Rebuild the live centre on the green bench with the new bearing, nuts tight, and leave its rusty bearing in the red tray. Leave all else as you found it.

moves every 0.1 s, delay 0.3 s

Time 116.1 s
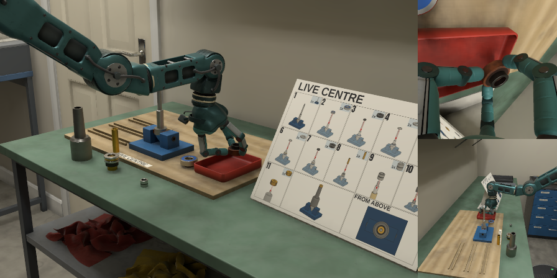C519 R513624589549585521578447533037t500486636i529517653m471517653e444562546

R499513499
R499518499
R500518500
R500514500
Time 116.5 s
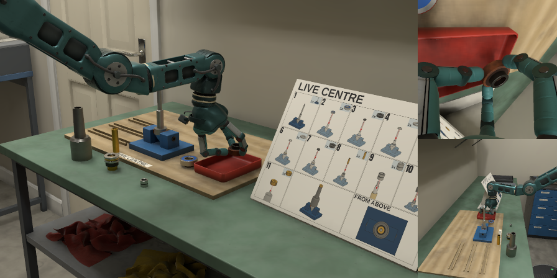C519 R513626589549585521578447533037t500486636i529517653m471517653e444562546

R500509500
R500504500
hold
hold
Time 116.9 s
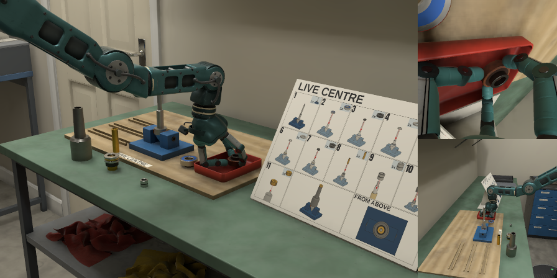C519 R513632589549585521578447533037t500486636i529517653m471517653e445560546

Ri502501500m498501500
Ri504502500m496502500
R500501500i505503500m495503500
hold
Ri499500500m501500500
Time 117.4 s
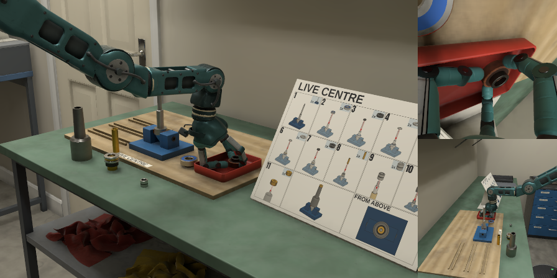C519 R513633589549585521578447533039t500486636i530517653m470517653e445560547

hold
Ri497498500m503498500
hold
hold
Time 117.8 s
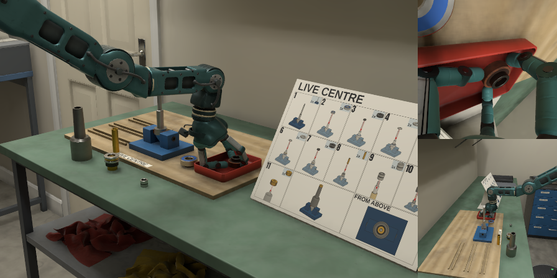C519 R513633589549585521578447533042t500486636i532519653m468519653e445560547

R500498500
R500495500i498499500
R501492500i499499500
R501492500
hold
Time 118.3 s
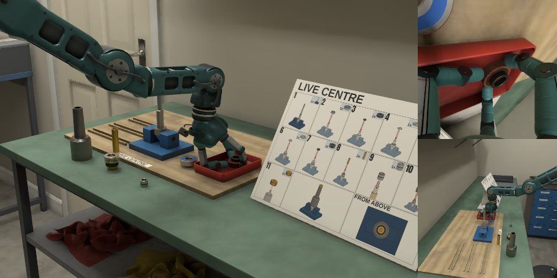C519 R513632589549585521578447533040t500486636i530518653m469518653e445560546

Ri501501499
R500500500m499501499
hold
Ri491495500m508495499
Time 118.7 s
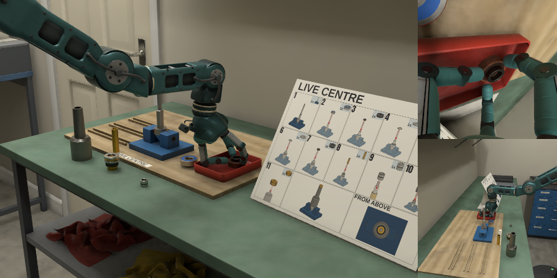C519 R513630589549585521578447533040t500486636i530518653m469518653e445561546

Rm509495500
Ri491495500m509495500
Ri491495499m507496500
Ri490494499m509495500
Ri489494498
Rm511494498
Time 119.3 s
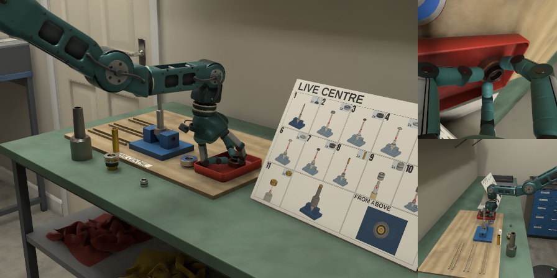C519 R513630589549585521578447533030t500486636i524514653m476514653e445561546

Rm514492495
Rm516491493
hold
hold
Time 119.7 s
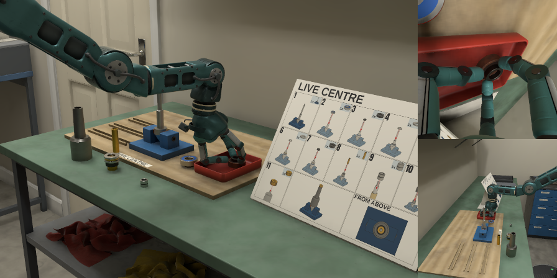C519 R513629589549584521578446533028t500486636i523514655m478513655e445561546

hold
R498497500m502499498
R498491500i493496498m501499499
R498486501500503501500m499501500
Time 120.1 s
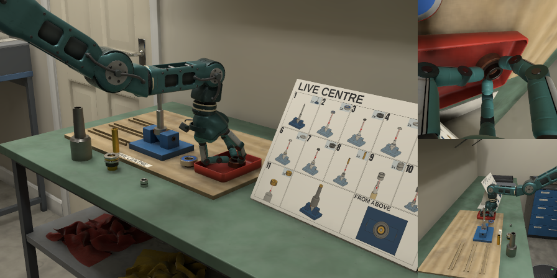C519 R514629589550584521578446533027t500486636i524514655m479512654e445561546

R495485502500507500500i497499499m502499500
R484483506500514500500i498499499m504498499
R472483509500520500500
R459490511500524499500
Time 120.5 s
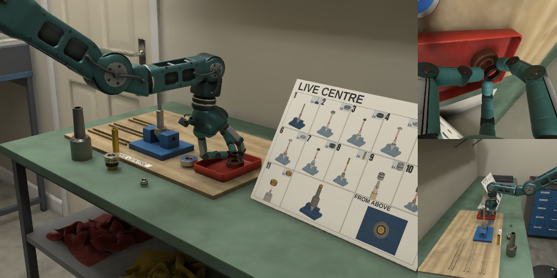C519 R513625589550585518579447529026t500486636i520512654m477513654e444562546

R450500509500525499500
R448506507500523500500
R454507505500520501500
R467508502500514501500
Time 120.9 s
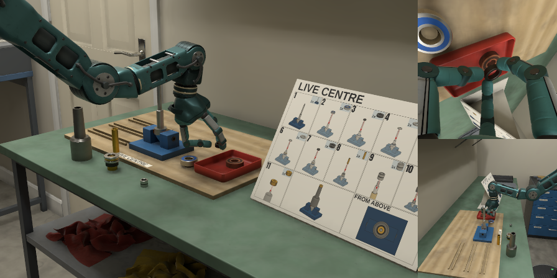C519 R497621592554584502584446503026t500486636i521512655m478512654e432570548

R482508501500508501500
R493506501
hold
hold
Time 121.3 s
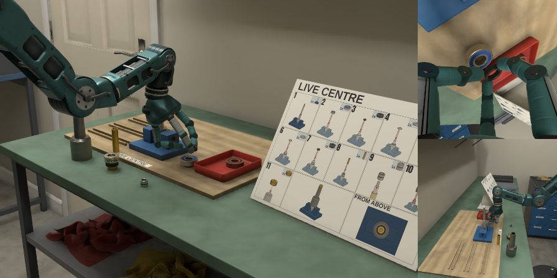C519 R483623593552585491583447485026t500486636i521512655m478512654e424576547

hold
R499505500
R499510500
R499511500
R500508500
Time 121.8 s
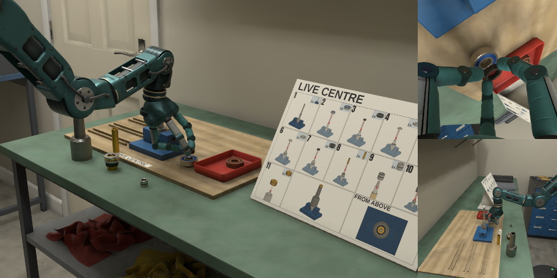C519 R482624593552585490584447485026t500486636i521512655m478512654e424576547

hold
R500502500i497498499
Rm502499499
R500502500500500500500
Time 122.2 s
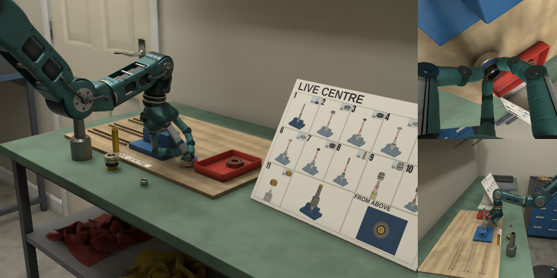C519 R482628593552585490583447485026t500486636i521512654m478513654e423576547

hold
hold
Ri504502500m496502500
Ri503502499m497502499
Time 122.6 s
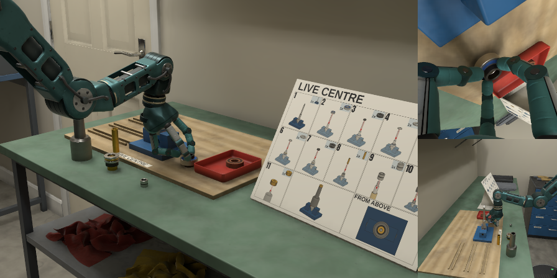C519 R482628594552585491583447485026t500486636i521512654m478513654e423576547

hold
Ri503502499m497502499
Ri503502499m496502500
hold
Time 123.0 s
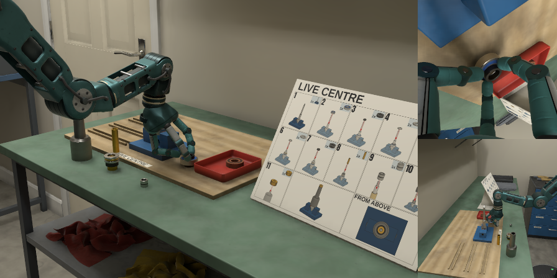C519 R482629593552585491583447485030t500486636i524514654m475514653e423576547

Ri503502500m496502500
Ri504502500m496502500
Ri504502500
Ri504502500m496502500
